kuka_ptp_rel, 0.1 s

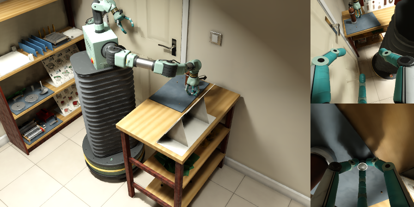R joints 85 47 -106 76 -113 83 -47, 555 -361 846, 0 0 -100, -61 -79 0, 21, tips 0 -18 147, 16 9 147, -16 10 147. L joints 5 66 35 136 -92 106 -120, 301 276 1131, 26 -72 -64, -79 -54 29, 90, tips 0 53 147, 46 -26 147, -46 -26 147. Torso joints 387. Base. Camera -384 -1853 2183, 31 71 -63, 91 -41 -2

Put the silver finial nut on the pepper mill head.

R: GRIP(3.5)
R: SET_thumb({thumb_x 0.0, thumb_y 4.7, thumb_z -2.9})
R: SET_index({index_x -5.4, index_y -3.2, index_z -4.8})
R: SET_middle({middle_x 5.9, middle_y -2.8, middle_z -4.3})
L: GRIP(89.9)
